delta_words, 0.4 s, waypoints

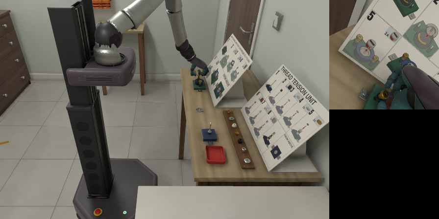R 215 697 1369, 0 100 0, 100 0 1, 16, tips 17 25 107, 17 69 108, 6 44 74, -10 40 66, -22 39 60. Base. Camera 1563, 1 57 82, 100 -1 0

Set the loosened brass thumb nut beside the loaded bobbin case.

R right 2 up 2 tipaway 0 close 7t500505499i500495500m500500500r500500500l500500500 B500500500
